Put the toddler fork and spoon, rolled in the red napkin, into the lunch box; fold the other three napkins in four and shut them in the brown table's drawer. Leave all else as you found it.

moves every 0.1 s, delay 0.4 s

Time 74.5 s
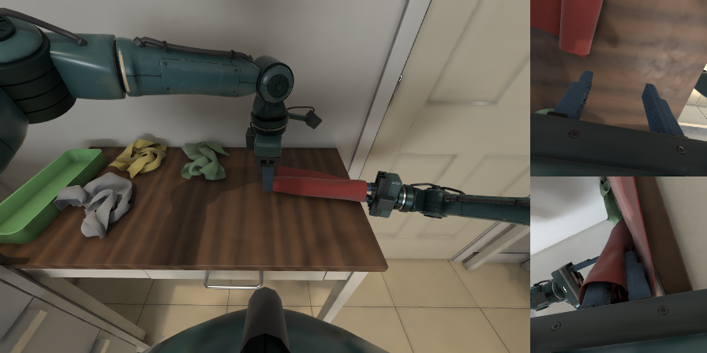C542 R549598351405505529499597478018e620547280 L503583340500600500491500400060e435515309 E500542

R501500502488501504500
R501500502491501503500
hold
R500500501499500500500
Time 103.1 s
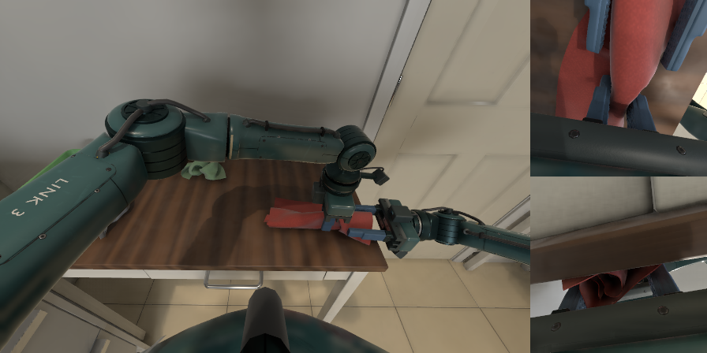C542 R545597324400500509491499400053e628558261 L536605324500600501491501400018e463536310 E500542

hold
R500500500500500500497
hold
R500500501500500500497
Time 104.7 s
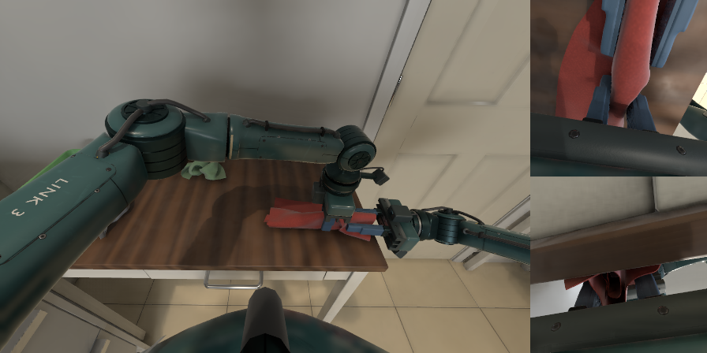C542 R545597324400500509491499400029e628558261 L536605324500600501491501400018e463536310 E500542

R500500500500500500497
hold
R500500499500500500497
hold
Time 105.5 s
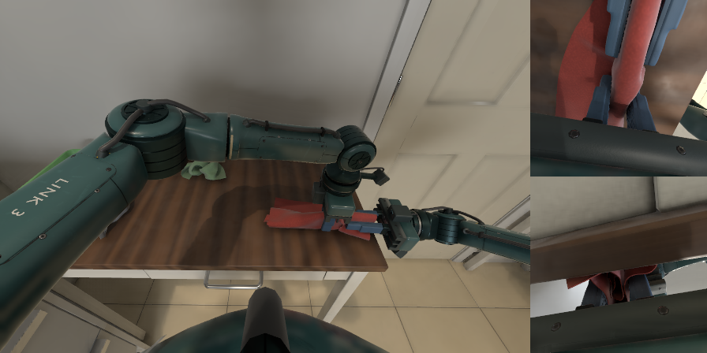C542 R546597324400500509491500400019e628558261 L536605324500600500491500400018e463536310 E500542

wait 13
R500500500500499500494 L500500501500499500507
hold
R500500499 L500500500500500500514
hold
hold
hold
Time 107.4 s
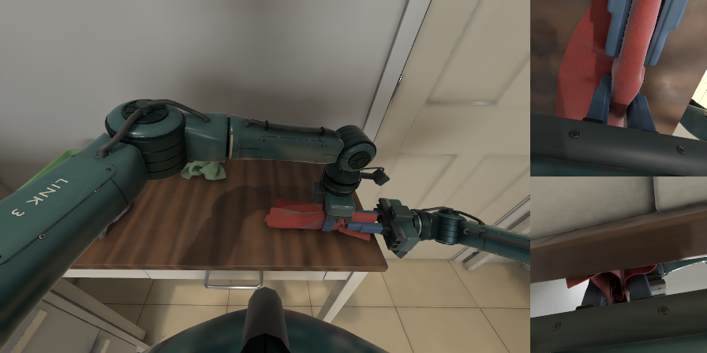C542 R546597324400500509491500400019e628558261 L536605324500600500491500400018e463536310 E500542

L500500500500500500515
hold
hold
hold
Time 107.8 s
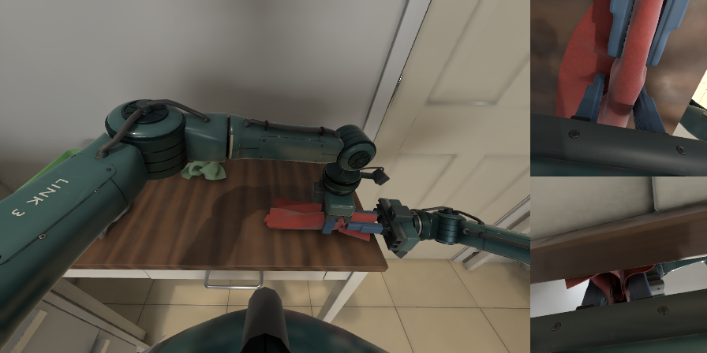C542 R546597324400500508492500400019e628558261 L536605324500600500491500400032e463536310 E500542

L500500500500500500517
hold
hold
hold
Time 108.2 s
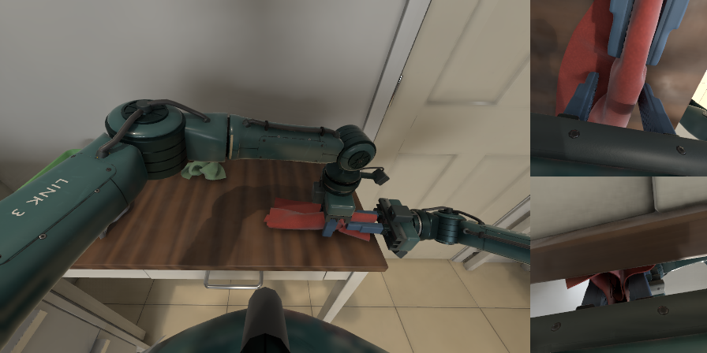C542 R546597324400500508492500400019e628558261 L536605324500600500491500400047e463536310 E500542

L499496500500500500503
L499488500
L499479501500500500504
L499472502
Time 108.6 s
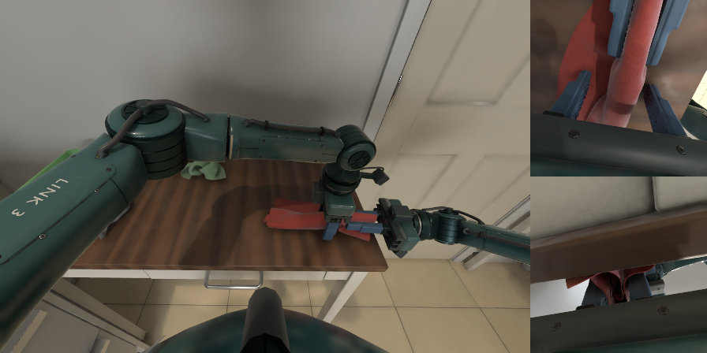C542 R546597324400500508492500400019e628558261 L536605324500600500491500400064e463536310 E500542

L498470502500500500504
L497471502
L496474507
L494477515
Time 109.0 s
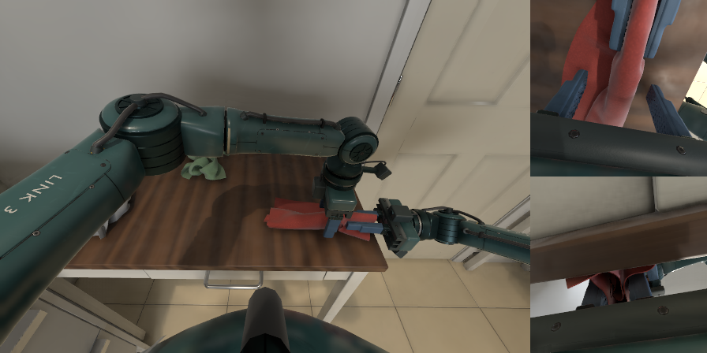C542 R546597324400500508492500400019e628558261 L536600324500600500491500400071e462534310 E500542

L492481520500500500504
L492485521e499492499
L494490515e499493499
L497495507
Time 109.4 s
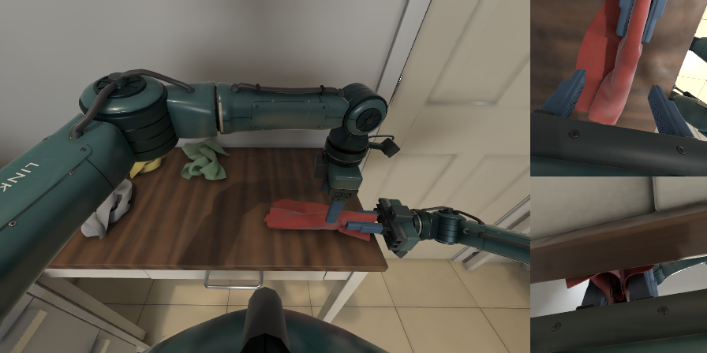C542 R546597324400500508492500400019e628558261 L534587326500600500491500400075e461528310 E500542

hold
hold
hold
R500500501497501500500
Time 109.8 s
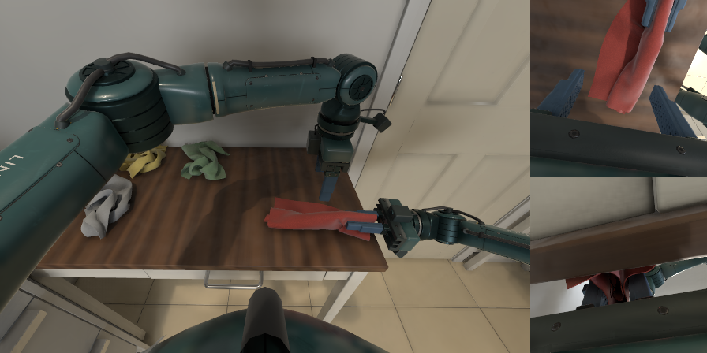C542 R546597324400500508492500400019e628558261 L531581334500600500491500400079e460525310 E500542

R500500501494501500500
R501500502490500501500
R501501503487500501500e500496503
R500501503485501501500
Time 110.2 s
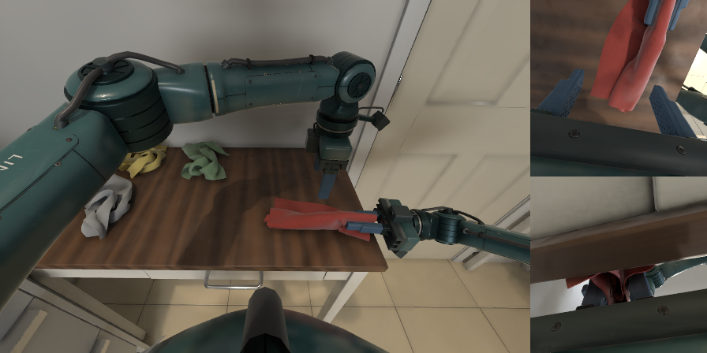C542 R546597324400500509491499400019e628558261 L531580334500600500491500400079e460525310 E500542

R500500503483501501500
R500500503482501501500
R501501503482501500500
R501501503482501501500
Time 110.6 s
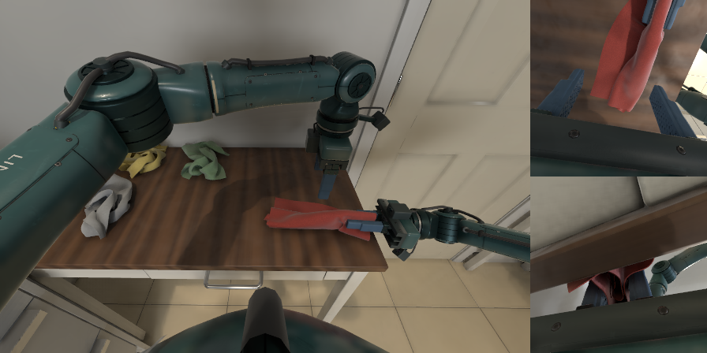C542 R546597325400501509491483402019e628557262 L531580334500600500491500400079e460525310 E500542

R501500503482501501500
R500500503481501501500
R500501503482501501500
R500501504482501501500
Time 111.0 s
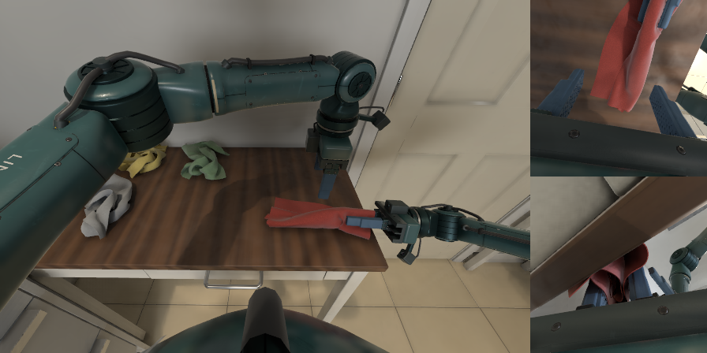C542 R546598326401502510490457410019e628556263 L531580334500600500491500400079e460525310 E500542

R501500504482501501500e499495505
R501500503482501501500
R500500503482501501500
R500501503482502501500
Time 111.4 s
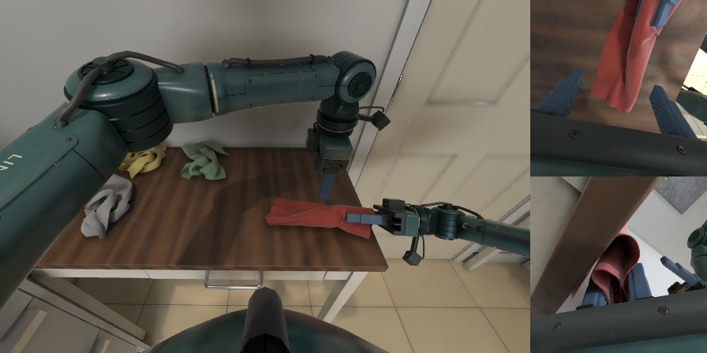C542 R546598328401503511489433426019e627556264 L531580334500600500491500400079e460525310 E500542

R501500503482502502500
R501500503482501502500
R501500503482501502500
R500500503482502502500
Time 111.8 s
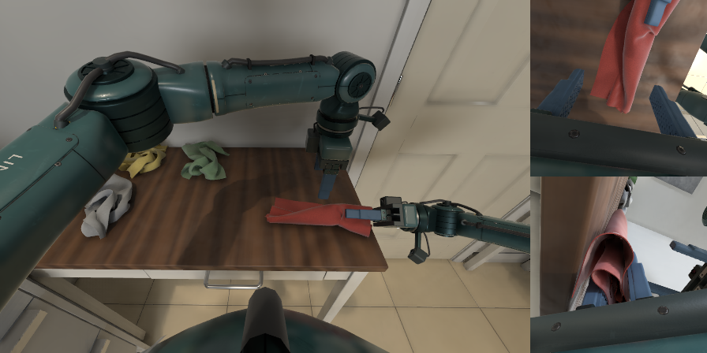C542 R546598329401505512490415448019e627554265 L531580334500600500491500400079e460525310 E500542

R501500504482502503500
R501500504482501503500
R500500503482501502500
R500500503482502502500e499495504
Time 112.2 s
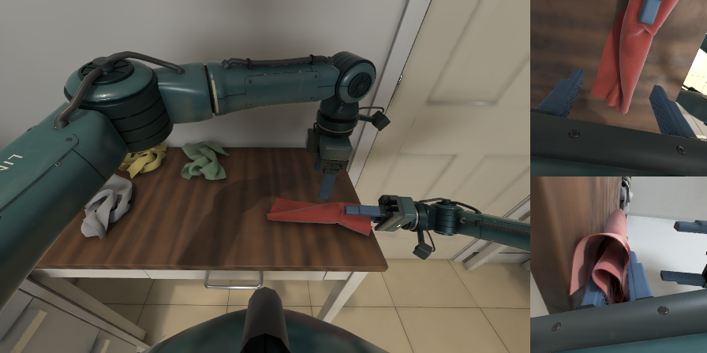C542 R547598330401505512491404473019e627554266 L531580334500600500491500400079e460525310 E500542

R500500503483502502500
R500500503483501503500
R501500503482501503500
R501499503482502502500
